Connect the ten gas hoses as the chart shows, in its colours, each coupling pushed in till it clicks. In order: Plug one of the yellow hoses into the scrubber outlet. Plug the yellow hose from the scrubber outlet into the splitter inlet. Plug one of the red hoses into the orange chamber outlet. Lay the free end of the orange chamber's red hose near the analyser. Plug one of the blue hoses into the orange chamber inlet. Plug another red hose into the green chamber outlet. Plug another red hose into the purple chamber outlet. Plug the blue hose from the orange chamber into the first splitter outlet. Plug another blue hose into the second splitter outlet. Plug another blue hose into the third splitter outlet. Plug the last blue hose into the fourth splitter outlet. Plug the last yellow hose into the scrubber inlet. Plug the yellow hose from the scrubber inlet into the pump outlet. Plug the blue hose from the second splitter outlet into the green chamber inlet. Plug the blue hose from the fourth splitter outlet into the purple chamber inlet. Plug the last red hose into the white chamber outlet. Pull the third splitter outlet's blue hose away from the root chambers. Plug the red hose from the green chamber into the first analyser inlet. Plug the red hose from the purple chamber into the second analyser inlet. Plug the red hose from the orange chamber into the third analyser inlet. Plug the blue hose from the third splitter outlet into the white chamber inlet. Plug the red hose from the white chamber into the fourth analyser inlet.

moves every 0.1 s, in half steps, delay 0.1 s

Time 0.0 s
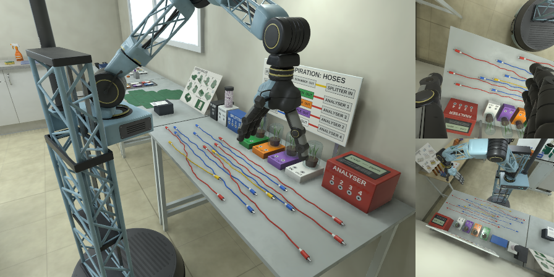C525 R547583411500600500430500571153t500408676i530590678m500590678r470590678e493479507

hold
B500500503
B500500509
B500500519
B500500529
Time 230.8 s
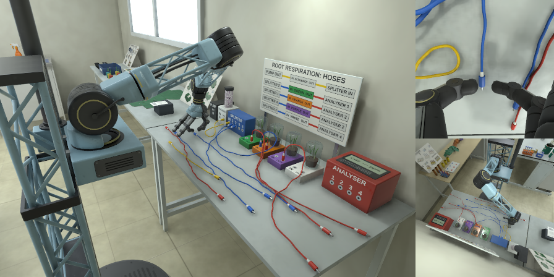C525 R484659598491599505415495447022t500476658i530625657m500522660r470625656e516531499

R506510496500496500500
R506510496500494500500
R504510495
R503510497500498500500
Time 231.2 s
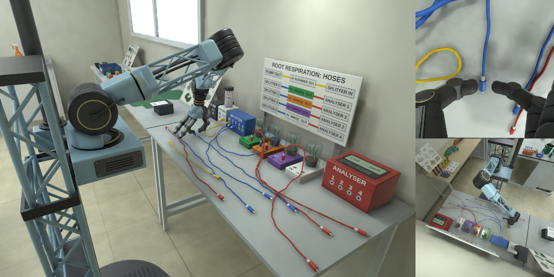C525 R485661598491599505417495444022t500476658i530625657m500522660r470625656e517533498

R501510498500498500500
R501510498
R501508498
R500508500
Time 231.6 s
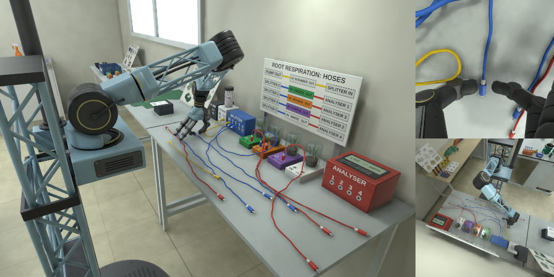C525 R486663597491599504418495443022t500476658i530625657m500522660r470625656e517534499

R500506500
R500506500
R500506500
R500506500e504512500
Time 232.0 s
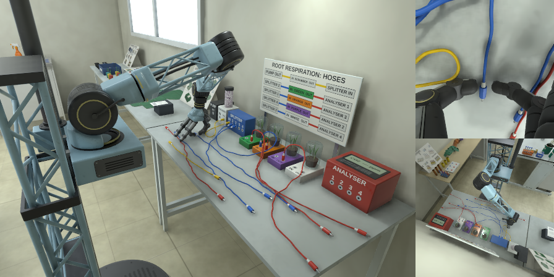C525 R486664597491599505418495443022t500476658i530625657m500522660r470625656e517535499

R500504500e504512500
R500506500e502506501
R500506500
R500506500
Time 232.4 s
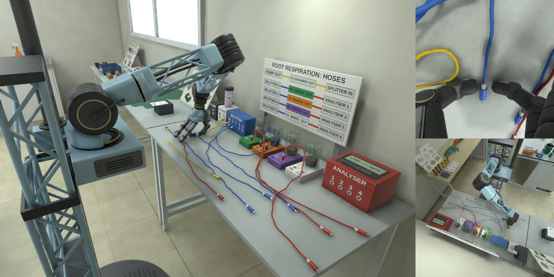C525 R486666597491599505418495443022t500477658i530625657m500522660r470625656e517536499

R500498500
hold
hold
hold
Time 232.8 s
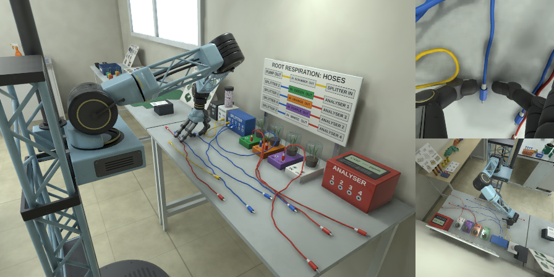C525 R486665597491599505418495443022t500477658i530625657m500522660r470625656e517536499

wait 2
R499502497
Rt500502500m500498500
Rt500506500m500495500
Rt500505500m500495500
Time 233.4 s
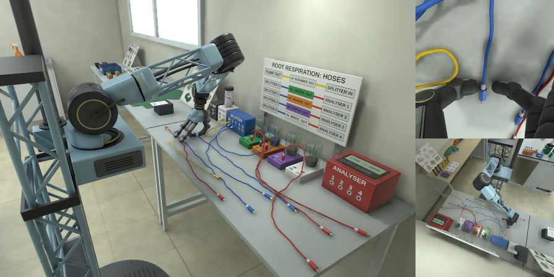C525 R486666597491599505418495443021t500477658i530625657m500521660r470625656e517536499

Rt500504500m500495500
Rt500503501m500495500
Rm500495500
Rt500503500m500495500
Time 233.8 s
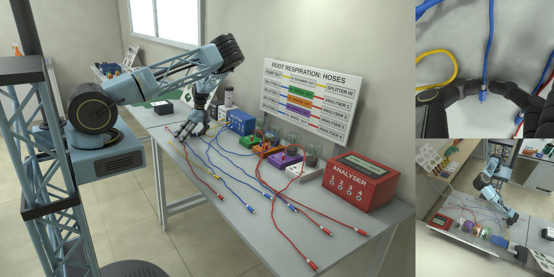C525 R486666597491599505418495443009t500482658i530625657m500515660r470625656e517536499

Rt500504500m500495500
Rt500504500m500495500
Rt500499500m500499500
Rt500503498i500498501m500494496r500497503
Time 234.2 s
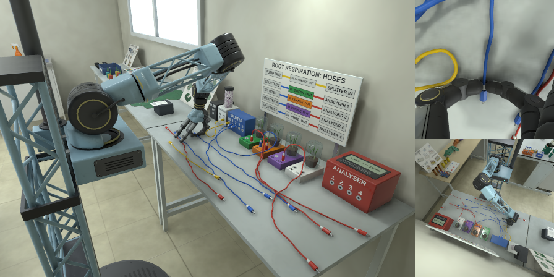C525 R486666597491599505418495443002t500485658i530625657m500511661r470625656e517536499

Ri500497503m500494496r500495504
Ri500497503m500494497r500494505
R500496500i500494505r500494505
R500492500i500497502
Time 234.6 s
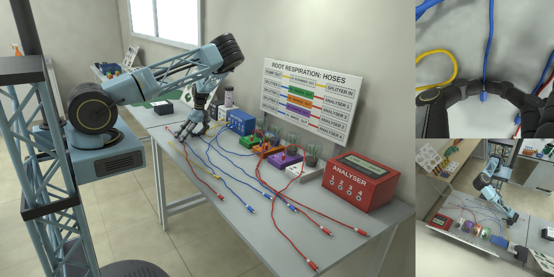C525 R486666597491599505418495443002t500485658i530622659m500510660r470620661e517536499

R500486500r500497503
R500482500
R500472500
R501464498i500505496r500501499
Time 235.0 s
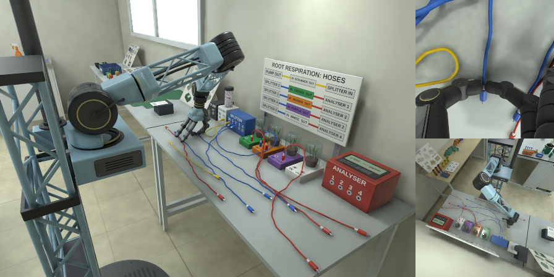C525 R485663597491599505418495443002t500485658i530614666m500509660r470617664e517533498

R501474498
R500490500
Rr500499500
hold
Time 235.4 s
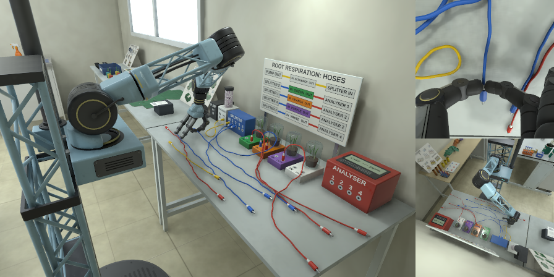C525 R486658597491599505418495443002t500485658i530616664m500509660r470617663e517531497

hold
R510492497500512500500
R521486496501524503500
R533476494502538505500e510484470
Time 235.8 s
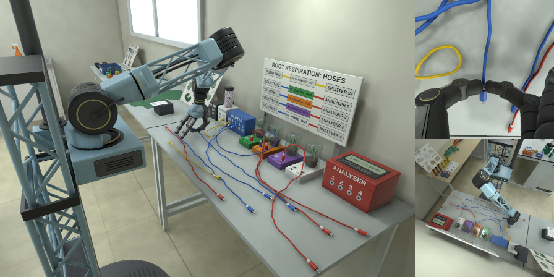C525 R487657597491599505415495448002t500485658i530617664m500509660r470616664e517529496

R542470491504550506500e511478461
R549468492504556506500
R551470491505558509500
R552480489504560510500
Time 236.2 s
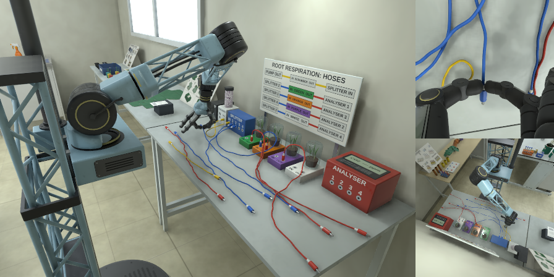C525 R496651596490599511402492482002t500485658i530617664m500509660r470616664e519524488

R555488486504560512500
R554498485503558514500e515496463
R551506486502558516500e519506464
R552512484502558516500
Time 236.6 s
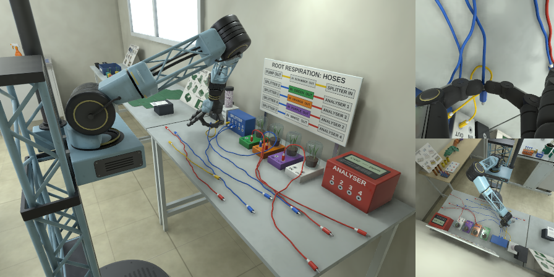C525 R507649593487597519405482525002t500485658i530617664m500509660r470616664e521522480

R550516483502556516500
R548518483501556518500
R549518485501556518500
R549516490502552516500
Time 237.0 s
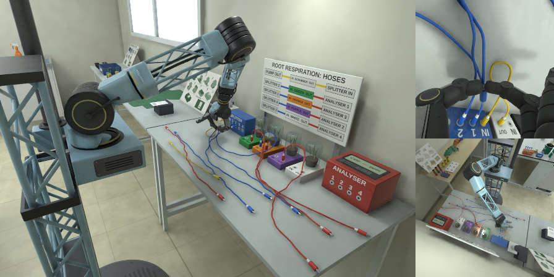C525 R517653590484595526427471562002t500485658i530617664m500509660r470616664e524523475

R547516495501542513500
R543516505500524506500
R537512515e509530504
R519506512e506520502
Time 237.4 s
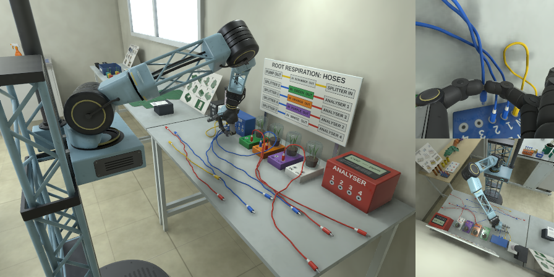C525 R527656590484594530447466578002t500485658i530617664m500509660r470616664e526527474

R507502503
hold
hold
hold
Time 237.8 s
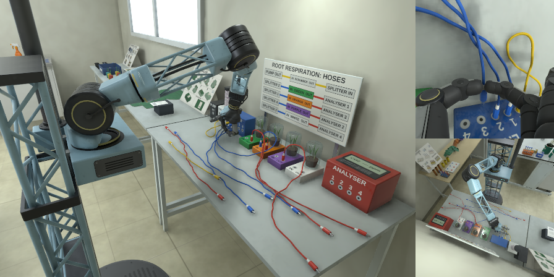C525 R529657591484594530447466578002t500485658i530617664m500509660r470616664e526528474

R504498502
R507496503
R509496504
R509496504
